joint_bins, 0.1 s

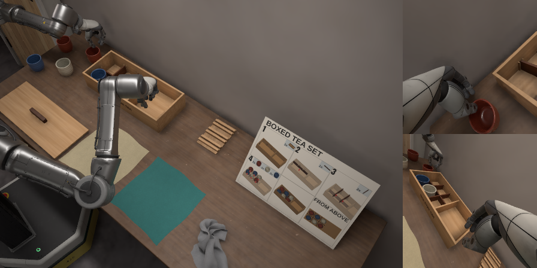R joints 38 71 -10 117 85 -82 9, 600 -369 222, 0 0 -100, 82 58 0, 21, tips 16 32 134, 25 69 135, 7 69 135, -11 43 71. L joints 64 53 -64 111 49 -80 72, 688 174 89, -7 0 -100, -100 -1 7, 21, tips 16 -32 135, 25 -69 135, 6 -70 135, -11 -43 71. Torso joints 635. Base. Camera 181 -1182 1300, 36 43 -83, 75 -66 -2

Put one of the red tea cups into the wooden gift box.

128 128 128 128 128 128 128 51 128 128 128 128 128 128 128 128 128 128 128 128 127 128 128 128 127 128 128 51 128 128 128 128 128 128 128 128 128 128 128 128 128 128 128 128
